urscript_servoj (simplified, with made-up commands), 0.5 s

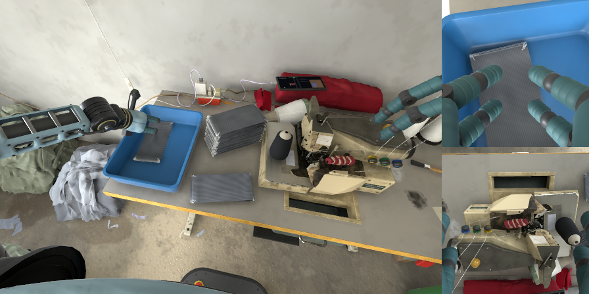R joints 115 64 -85 111 -69 111 141, 399 -267 375, 0 0 -100, 0 100 0, 112, tips 19 -66 131, 19 66 131, -19 66 131, -19 -66 131. L joints 66 76 -89 104 -125 34 -54, 557 354 97, 63 -10 -77, -17 -99 0, 22, tips 19 19 131, 19 -19 131, -19 -20 131, -19 20 131. Torso joints 676. Camera 125 15 618, 58 12 -80, 20 -98 0
right: servoj([2.0110, 1.1173, -1.4915, 1.9390, -1.2021, 1.9356, 2.4691])
right: rq_move(0)
right: set_thumb([0.019, -0.066, 0.131])
right: set_index([0.019, 0.066, 0.131])
right: set_middle([-0.019, 0.066, 0.131])
right: set_ring([-0.019, -0.066, 0.131])
left: servoj([1.1470, 1.3269, -1.5479, 1.8165, -2.1879, 0.5967, -0.9479])
left: rq_move(204)
left: set_thumb([0.019, 0.019, 0.131])
left: set_index([0.019, -0.019, 0.131])
left: set_middle([-0.019, -0.020, 0.131])
left: set_ring([-0.019, 0.020, 0.131])
set_torso([0.676])

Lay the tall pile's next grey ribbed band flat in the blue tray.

left: servoj([1.1961, 1.3451, -1.5221, 1.8517, -2.0933, 0.6515, -1.0390])
left: rq_move(177)
left: set_thumb([0.019, 0.025, 0.131])
left: set_index([0.019, -0.025, 0.131])
left: set_middle([-0.019, -0.025, 0.131])
left: set_ring([-0.019, 0.025, 0.131])
